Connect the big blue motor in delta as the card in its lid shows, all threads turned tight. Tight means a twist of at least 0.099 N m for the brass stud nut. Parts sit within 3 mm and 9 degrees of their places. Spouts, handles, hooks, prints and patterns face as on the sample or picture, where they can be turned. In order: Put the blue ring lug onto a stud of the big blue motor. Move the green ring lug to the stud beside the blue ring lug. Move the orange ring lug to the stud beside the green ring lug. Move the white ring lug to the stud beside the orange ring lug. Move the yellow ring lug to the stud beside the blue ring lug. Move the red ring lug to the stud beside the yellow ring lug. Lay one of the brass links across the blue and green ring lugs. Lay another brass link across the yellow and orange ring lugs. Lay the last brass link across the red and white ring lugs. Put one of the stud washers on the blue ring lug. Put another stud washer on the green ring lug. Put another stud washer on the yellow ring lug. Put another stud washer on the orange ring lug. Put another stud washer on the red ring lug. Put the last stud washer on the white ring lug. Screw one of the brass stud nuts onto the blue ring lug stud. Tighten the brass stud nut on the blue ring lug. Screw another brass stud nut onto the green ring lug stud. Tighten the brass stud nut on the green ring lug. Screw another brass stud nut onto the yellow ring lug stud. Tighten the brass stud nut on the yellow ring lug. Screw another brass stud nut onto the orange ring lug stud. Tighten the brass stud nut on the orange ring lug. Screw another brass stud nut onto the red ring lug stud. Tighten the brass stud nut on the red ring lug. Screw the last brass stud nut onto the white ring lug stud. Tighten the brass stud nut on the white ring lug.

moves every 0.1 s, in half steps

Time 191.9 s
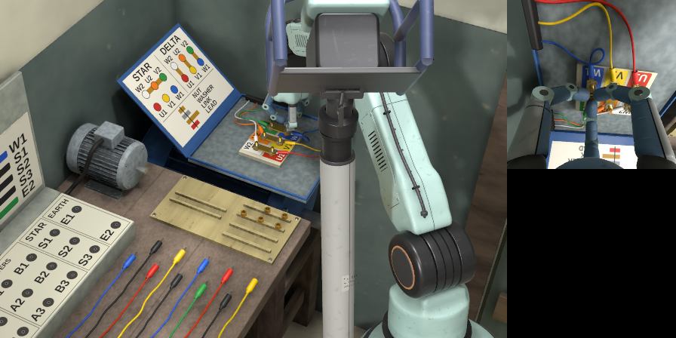C543 R529827644500600500424500435007t500488633i510506632m490506632e558729569

hold
R500500500
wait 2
R503504500
R506506500
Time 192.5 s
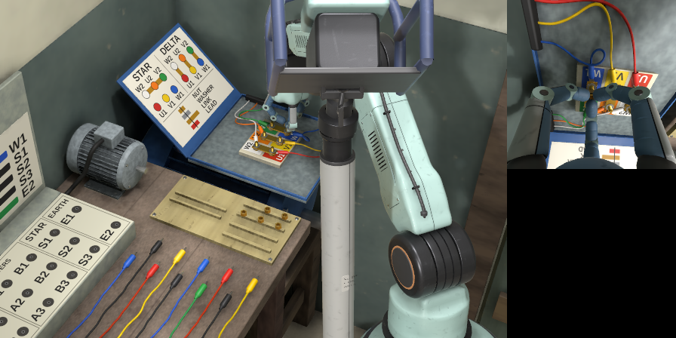C543 R530828644500600500424500435007t500488633i510506632m490506632e558730569

R504508499
R501510499m505495496
R500508500
R500506500
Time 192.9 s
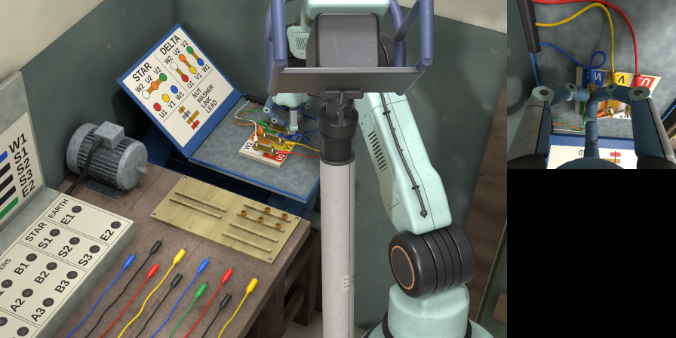C543 R530830643500600500424500435007t500488633i510506632m490506632e558730570

R500504500
hold
hold
hold
R500502500
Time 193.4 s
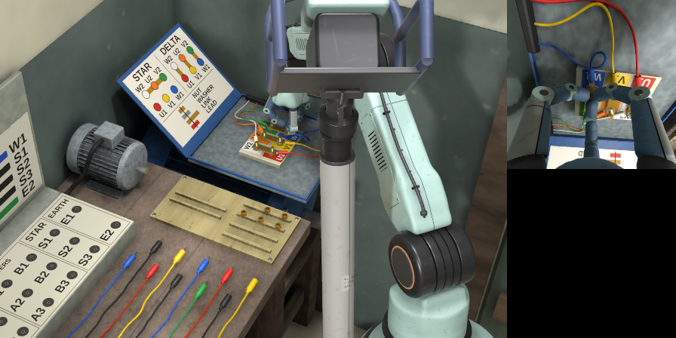C543 R530830643500600500424500435007t500488633i510506632m490506632e558730570

R500506500500504500500
R499504501500526500500
R501502501500552500500m506494496
R501502501500578500500
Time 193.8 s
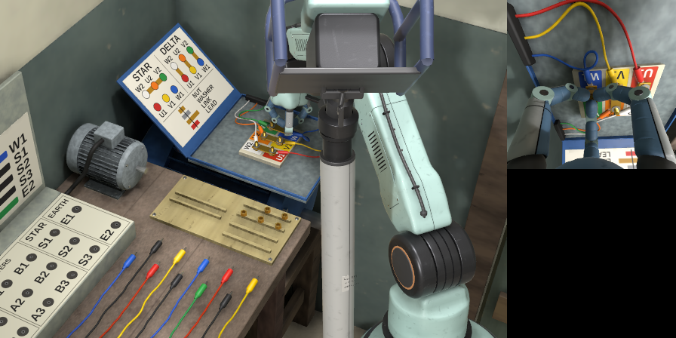C543 R530831643500600500409500459007t500489632i510506632m489506632e558730570

R501502501500596500500i493496495
R501502501500602500500
R501502501500604500500
R501502501499604501500
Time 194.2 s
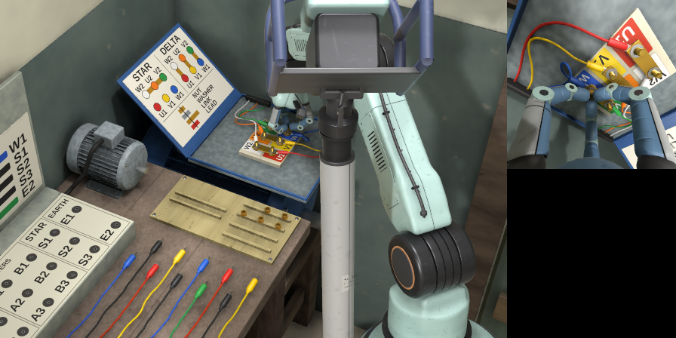C543 R530831643500600500406500534007t500489632i510506632m489506633e558730570

R501502501499604501500
R501502501500606500500
R501502501500604500500
R501502501499604501500
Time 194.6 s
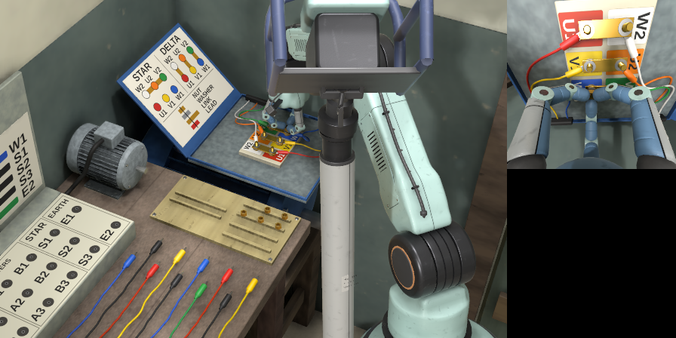C543 R530831643500600500458500591007t500488632i510505632m489506633e558731570

R503502503499604501500
R501502501500606500500
R503502500500606500500
R503502500501604501500
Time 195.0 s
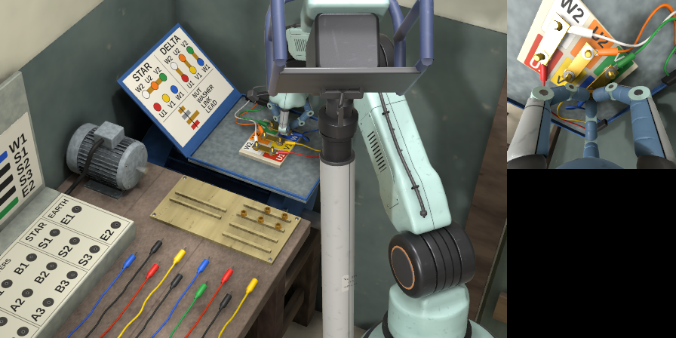C543 R530831644500600500536500593007t500488632i510505632m489506633e558731570

R503502500501604501500
R503502500499604501500
R503502500499606501500
R501502501500606500500
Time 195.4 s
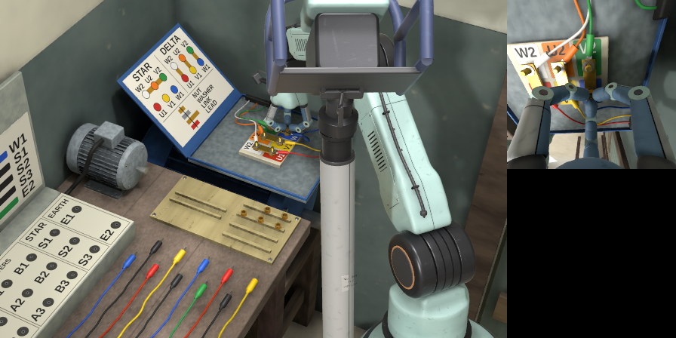C543 R530831644500600500592500540007t500488632i510505632m489505633e558731570

R500502500500604500500
R500502500499604501500
R500502500499604501500
R500502500500604500500
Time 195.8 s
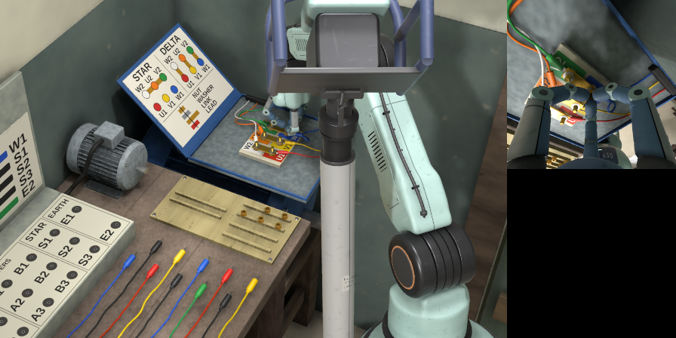C543 R530831643500600499593500462007t500488632i510505632m489505633e558731570

R500502500500602500500
R500502500500586500500
R500502500500566500500
R501502501500536500500
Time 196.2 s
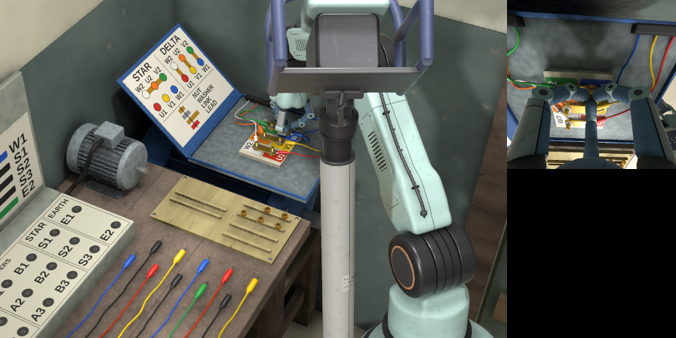C543 R530831643500600500556500417007t500488632i510505632m489505633e558731570

hold
hold
R500502500500496500500t500504497i495498496m504496496
R500502500500488500500t500501499i498499499m502499499
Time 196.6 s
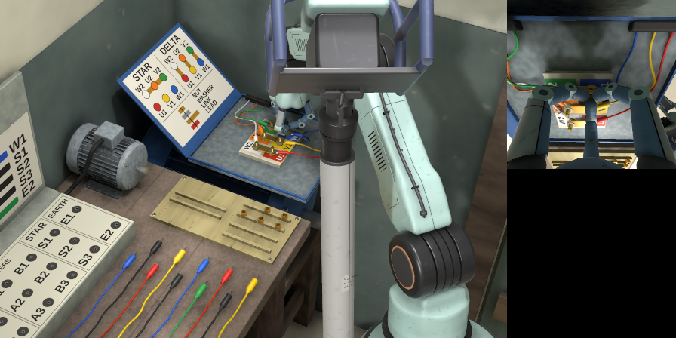C543 R530831643500600500556500417008t500488632i510505632m489505632e558731570

R501502501500468500500t500499500i501501500m499501500
R501502501501446499500t500497500i503502500m497502500
R499502501501422499500t500496500
R499500501500404500500
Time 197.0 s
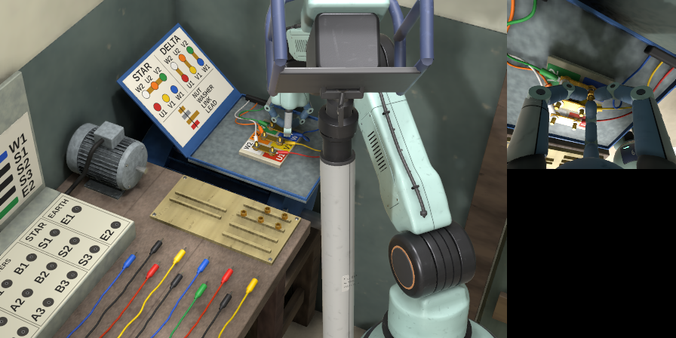C543 R530831644500600500588500452014t500484632i512507632m487507632e558731570

R500500500500396500500t500499500i502501500
R500500500500396500500
R500500500500396500500m500501500
R500500500500396500500
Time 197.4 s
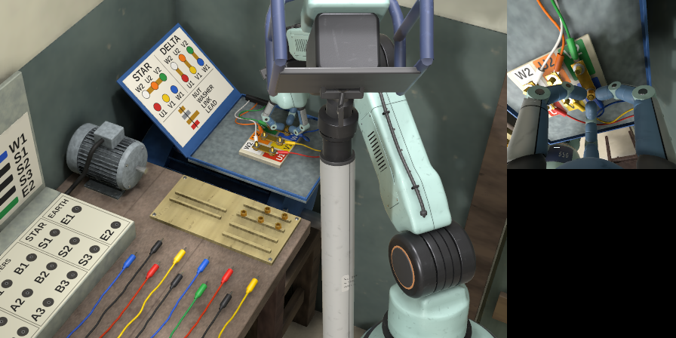C543 R530831644500600500596500529015t500484632i514507632m486508632e558731570

R500500500501396499500
R500500500501398499500
R500500500500398500500i500501501
R500500500500396500500
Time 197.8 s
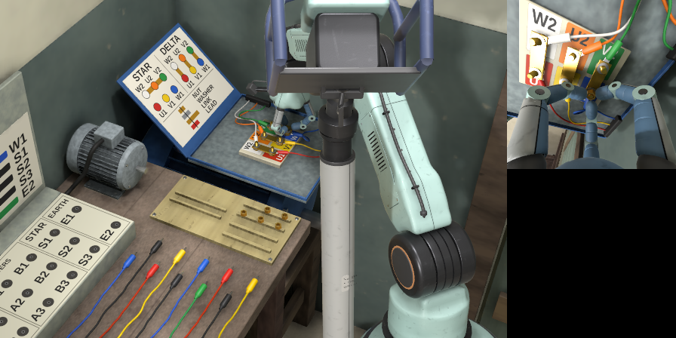C543 R530831644500600500547500588016t500484632i514508632m486508632e558731570

R500500500500394500500
R500500500500396500500
R500500500501398499500
R500500500501398499500
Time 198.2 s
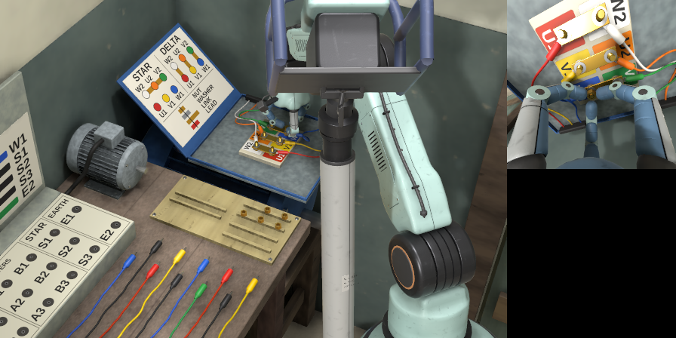C543 R530831644500600500470500595016t500484632i514508633m486508632e558731570

R500498500500398500500
R500500500500396500500
R500500500501396499500
R500500500501396499500
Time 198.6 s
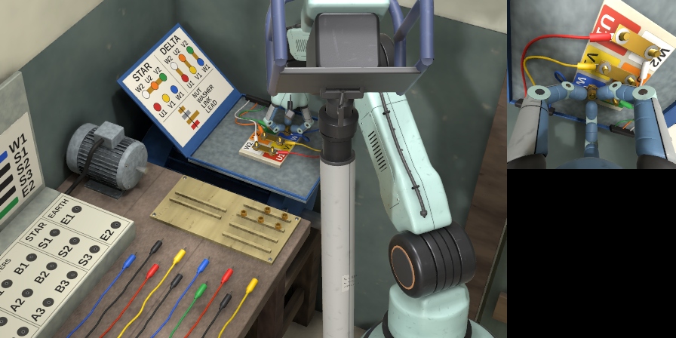C543 R530831644500600500411500546016t500484632i514508633m486508632e558730570

R500500500501398499500
R500500500500396497500
R500500500499396499500
R500500500500398500500
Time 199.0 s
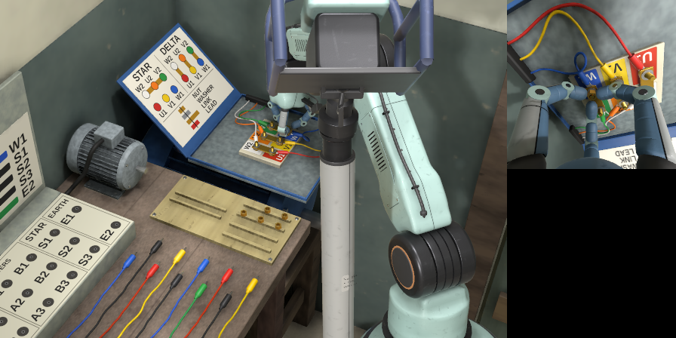C543 R530831644500600500405500469016t500484632i514508633m486508632e558731570

R500500500501398499500
R500500500501400499500
R500500500500414500500
R500500500500434500500
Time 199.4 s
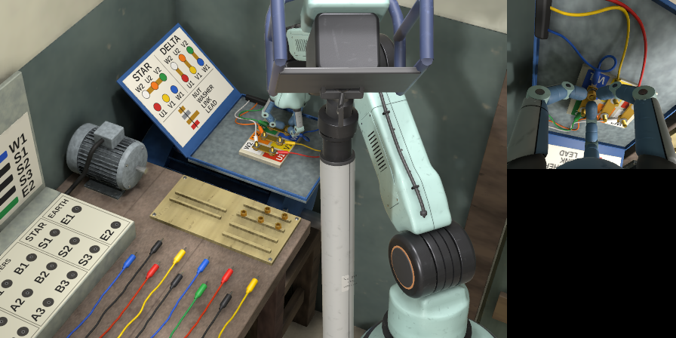C543 R530831644500600500447500415016t500484632i514508633m486508632e558731570

R500500500500464500500
hold
hold
Rt500505500i495497500m504497500
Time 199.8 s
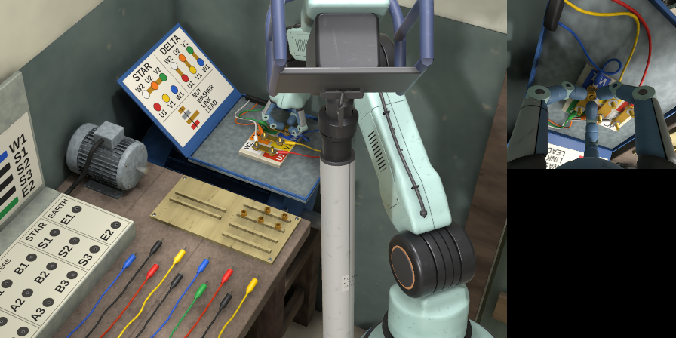C543 R530831644500600500455500410016t500484632i514508633m487508632e558731570

R500500500500504500500
R500500500500506500500t500505500m504498500
R500500500500512500500t500504500i499499499m500500499
R500502500500530500500t500500499i498499498m502499498
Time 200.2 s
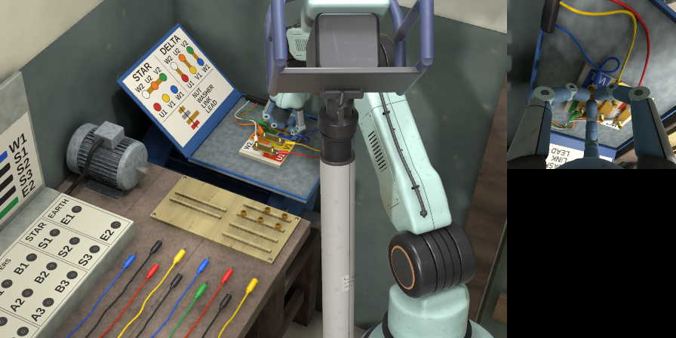C543 R530831644500600500448500415008t500489633i511506633m489507633e558731570

R500502500500552500500t500502498i495497497m505497497
R500502500500578500500i494497496m505497497
R500502500500596500500t500503498i494497496m506497497
R500502500499600501500i493496495
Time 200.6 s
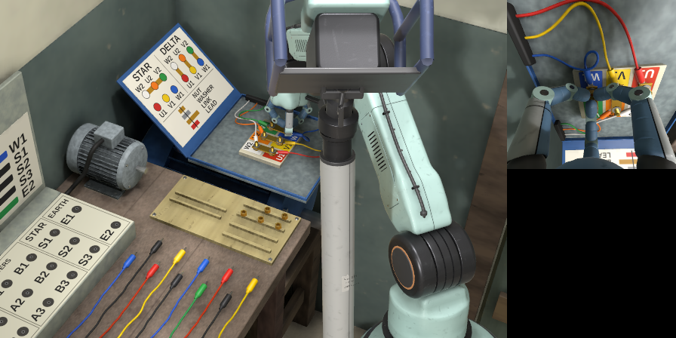C543 R530831643500600500408500460008t500489632i510506633m489506632e558731570

R500502500499604501500t500504497m507497496
R500502500500604500500i492496495m508496495
R501502501500604500500
R500502503499604501500m508497495
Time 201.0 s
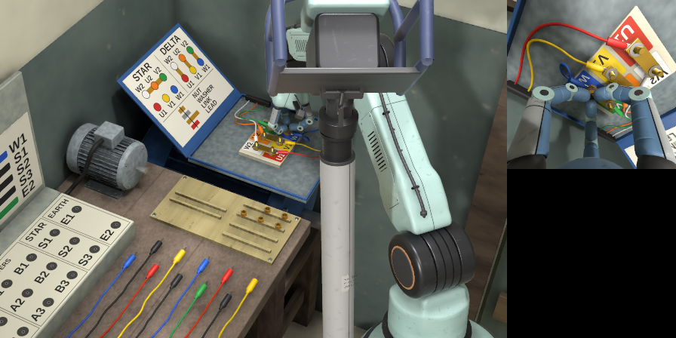C543 R530831643500600500407500537008t500489632i510506633m489505632e558731570

R500502503499604501500
R501502501500604500500
R501502501500602500500
R501502501501602501500
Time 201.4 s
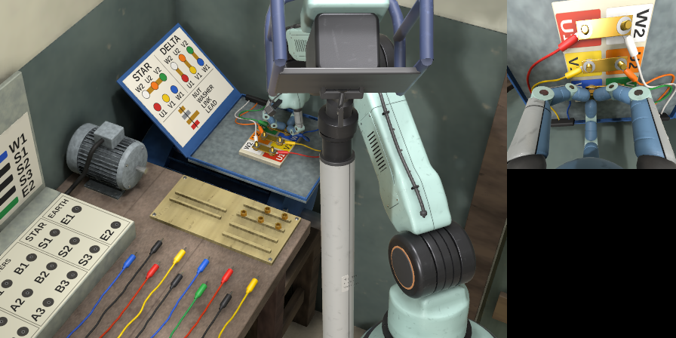C543 R530831643500600500461500592008t500489632i510506633m489505632e558731570

R501502501500602503500
R501502501499604501500
R501502501499604501500
R501502501500604500500
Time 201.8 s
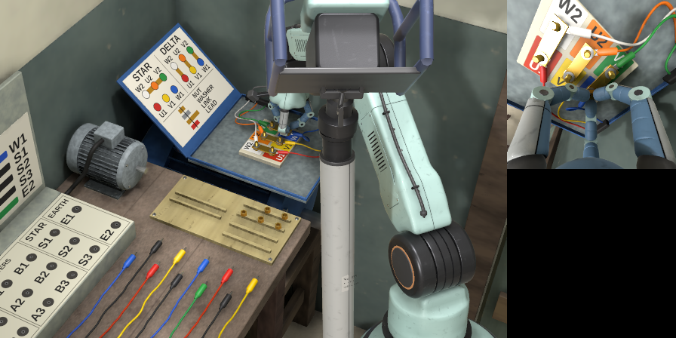C543 R530831643500600500538500592008t500489632i510506633m489505632e558731570

R501502501500604500500
R501502501499602501500
R501502501499602501500
R501502501500602500500
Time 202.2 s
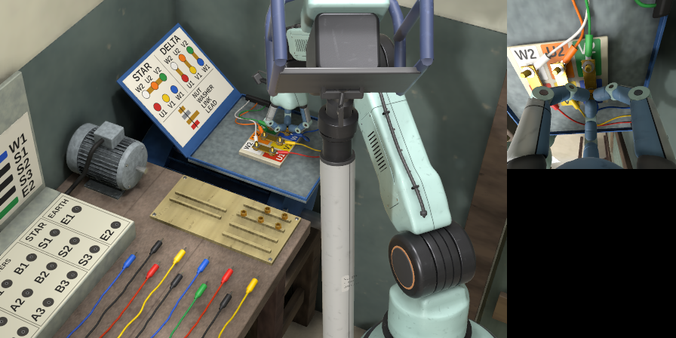C543 R530831643500600500593500538008t500488632i510506633m489505632e558731570

R501502501500602500500
R501502501500604500500t500505497i492496495m508499496
R501502501500602500500
R501502501499604501500
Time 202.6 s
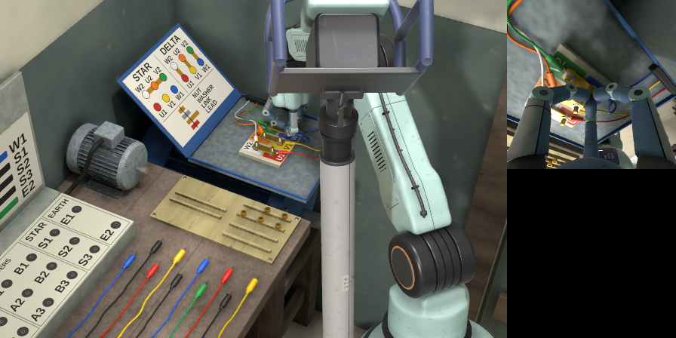C543 R530831643500600500592500462007t500488632i510506633m489505632e558731570

R501502501499602501500
R501502501500586500500
R501502501500564500500
R501502501500536500500
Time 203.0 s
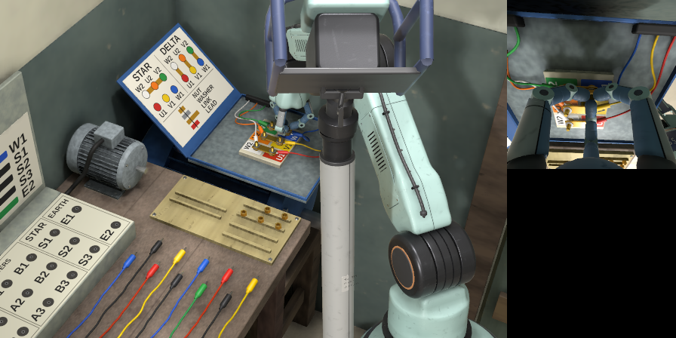C543 R530831644500600500556500417007t500489632i510506633m489505632e558731570

hold
hold
R501502501500496500500t500504497i494496496m506499497
R501502501500488500500t500501499i498499499m502499499
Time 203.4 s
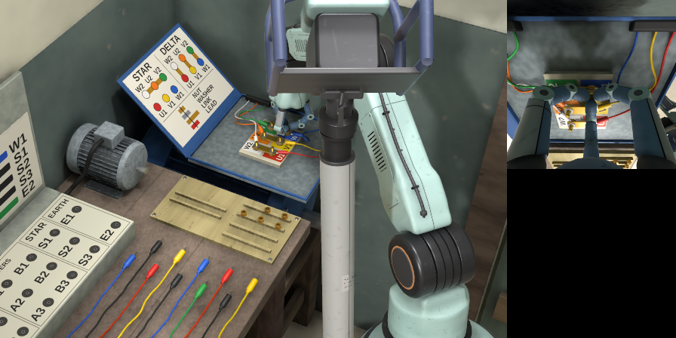C543 R530831644500600500556500417007t500489632i510506633m489505632e558731570

R501502501500468500500t500499500i501500500m499501500
R501502501500446500500t500496500i503502500m497502500
R500502500501420499500i504502500m497502500
R500500500501404499500
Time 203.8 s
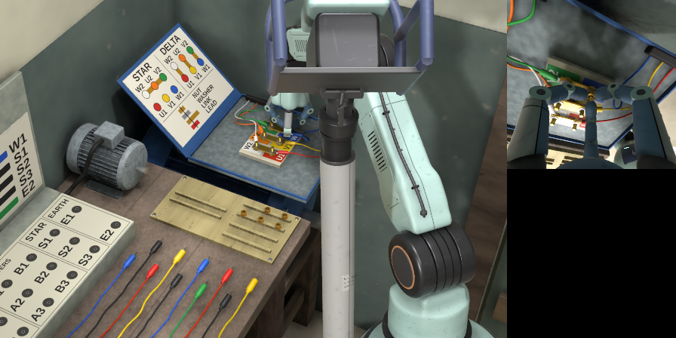C543 R530831644500600500588500452014t500485632i513507633m486507632e558731570

R500500500500398500500i502501500
R500500500500398500500
R500500500500398500500t500499500m500501500
R500500500500396500500
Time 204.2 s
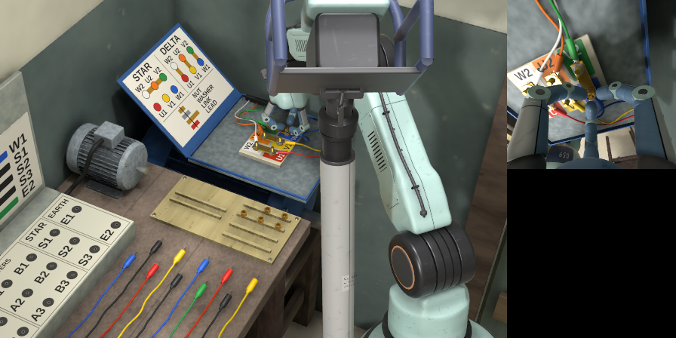C543 R530831644500600500596500528016t500484632i514508633m486508632e558731570

R500500500501396499500
R500500500501396499500
R499500499500396500500
R500500500500398500500
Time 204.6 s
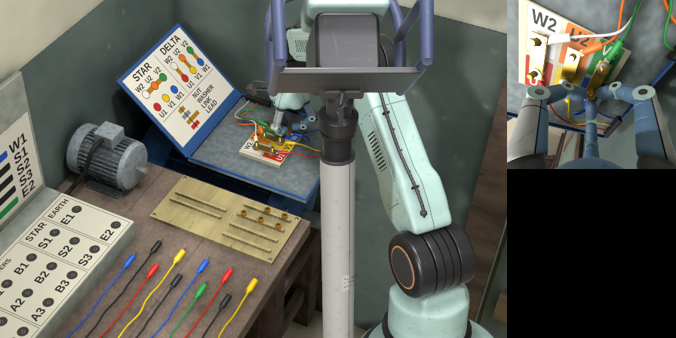C543 R530831644500600500547500588016t500484632i514508633m486508632e558731570

R500500500500396500500
R500500500501396499500
R500500500501396499500
R500500500500398500500
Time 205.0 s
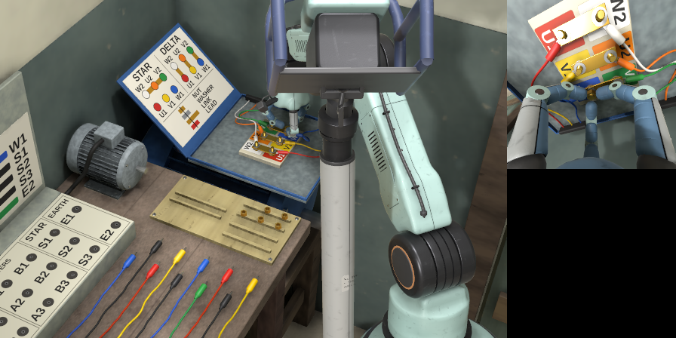C543 R530831644500600500470500595016t500484632i514508633m486508632e558731570

R500500500499398499500
R500500500500398497500
R500500500501398499500
R500500500500398500500
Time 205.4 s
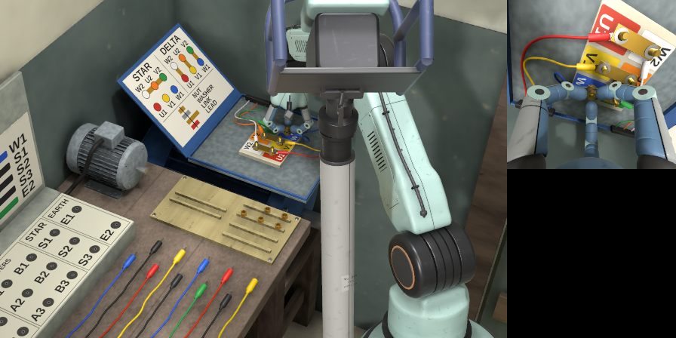C543 R530831644500600500411500547016t500484632i514508633m486508632e558731570

R500500500500396500500
R500500500500396500500
R500500500501396499500
R500500500501398499500
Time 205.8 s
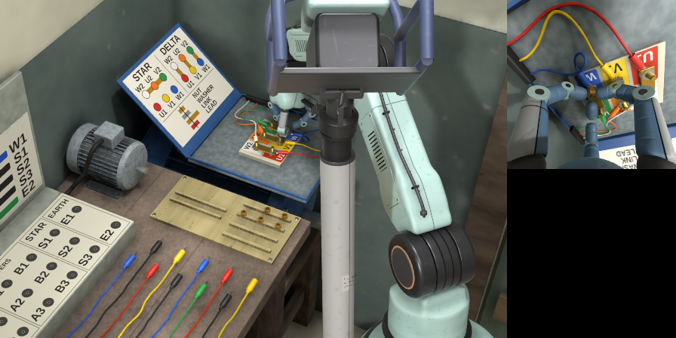C543 R530831644500600500405500470016t500484632i514508633m486508632e558731570

R500500500500396500500
R500500500500400500500
R500500500501414499500
R500500500501436499500
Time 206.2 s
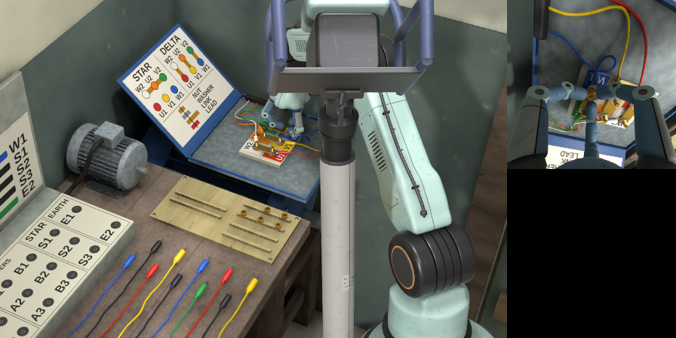C543 R530831644500600500446500416016t500484632i514508633m486508632e558731570

R500500500500464500500
R500500500500488500500
hold
hold
Rt500505501i495497500m504498500
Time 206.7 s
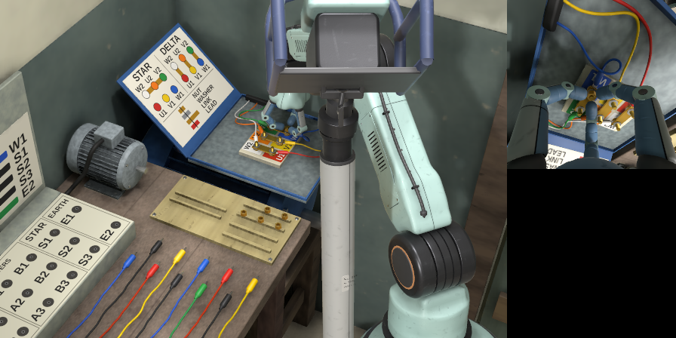C543 R530831644500600500455500411016t500484632i514508633m486508632e558731570

R500500500500502500500
R500500500500506500500t500505500m504498500
R500500500500512500500t500505500i499500500m501500500
R500500500500532500500t500501498i497498497m502499498
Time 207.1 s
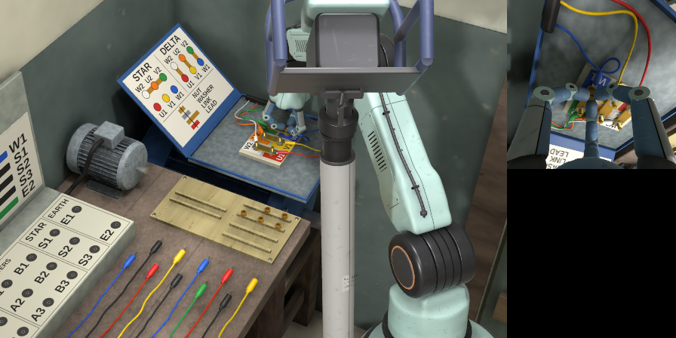C543 R530831644500600500450500413009t500489633i511506634m489507633e558731570

R500502500499554501500t500503497i494497496m505497496
R500502500499576501500t500502497i494497496
R500500500500594500500t500503498i494497496m505497497
R500500500500602500500i493496496m506497497
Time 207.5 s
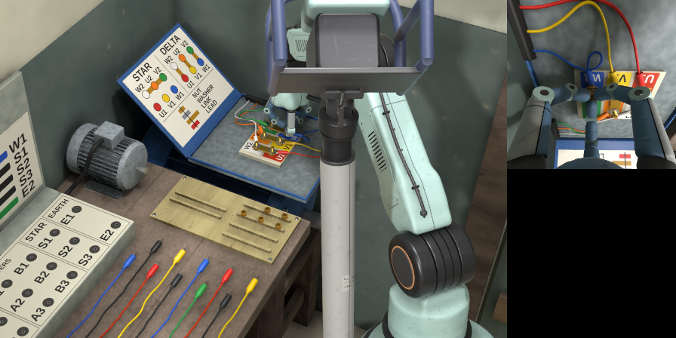C543 R530831643500600500412500452008t500489632i510506633m489506632e558731570

R499500501499602501500t500504498i493496495m507496496
R499500501499604501500t500504497i492496494m507496495
R501502501500602500500
R501502501500604500500
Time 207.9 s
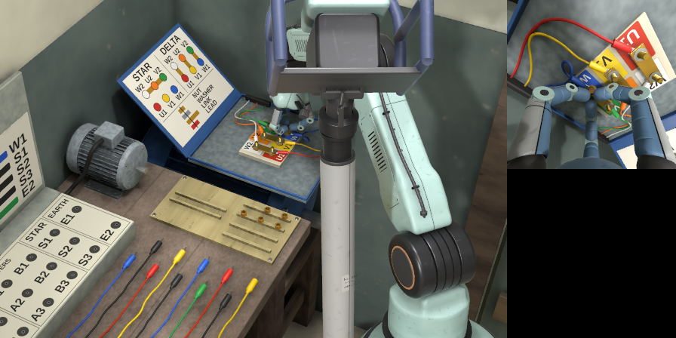C543 R530831643500600500404500528007t500489632i510506633m489506632e558731570

R501500501500604500500
R501500501499604501500
R501500501499602501500
R501500501500604500500
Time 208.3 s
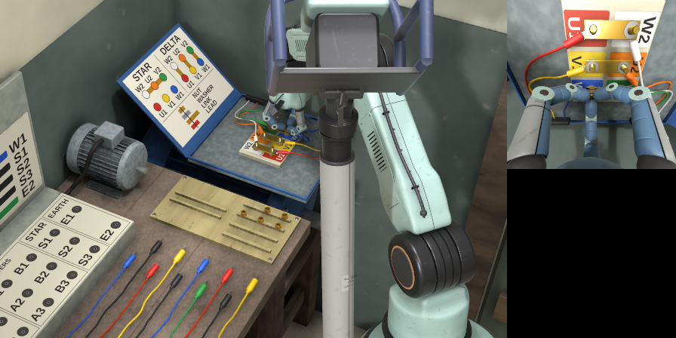C543 R530831643500600500452500588007t500489632i510506633m489506632e558731570

R501500501500604500500
R501500501501602501500i492495494m507498495
R501500501501602501500
R501500501499604501500
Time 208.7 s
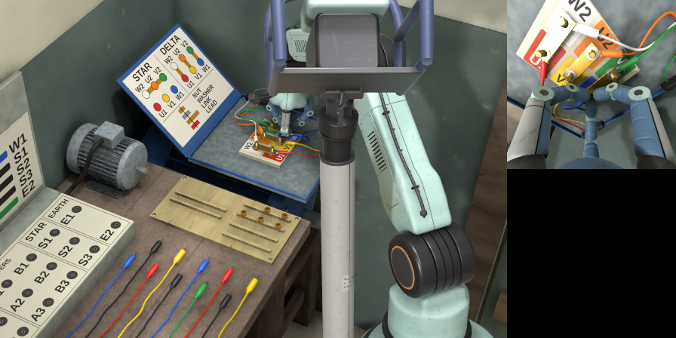C543 R530831643500600500528500596007t500489632i510506633m489505632e558731570

R501500501499604501500
R501500501500602500500
R501500501500602500500
R501500501500602500500
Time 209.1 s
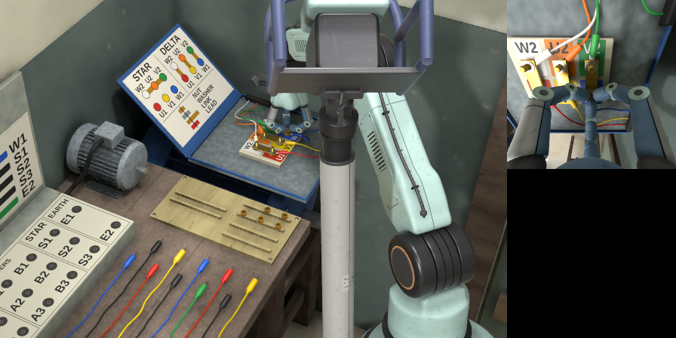C543 R530831643500600500588500547008t500488632i510505633m489505632e558731570

R501500501500602500500
R501500501499604501500
R501500501500604503500
R501500501500604500500
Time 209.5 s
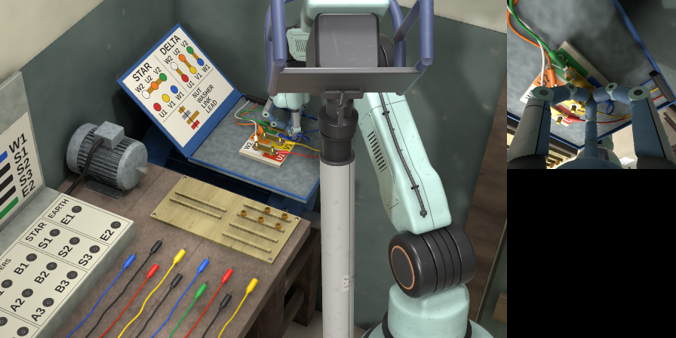C543 R530831644499600500596500471008t500488632i510505633m489505632e558731570

R501500501500602500500
R501500501500586500500
R500500500500566500500
R500500500500536500500
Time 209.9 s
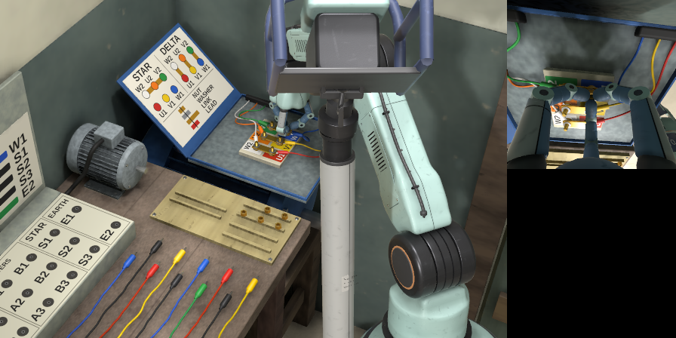C543 R530831644500600500559500419008t500488632i510506633m489506632e558731570

hold
hold
R501500501500496500500t500504498i494496496m506499497
R501500501500488500500t500501499i498499499m502500499
